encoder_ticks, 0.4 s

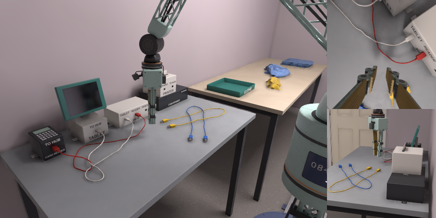R joints 66 43 108 1 28 -25, 338 -679 908, 1 -1 -100, -67 -74 0, 31. Torso joints 159. Camera 1011 -2 1358, -69 -61 -39, -67 74 1
2798,2533,3279,2061,2371,1764,31,159

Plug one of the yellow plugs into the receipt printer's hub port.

2866,2514,3362,2052,2317,1564,31,159
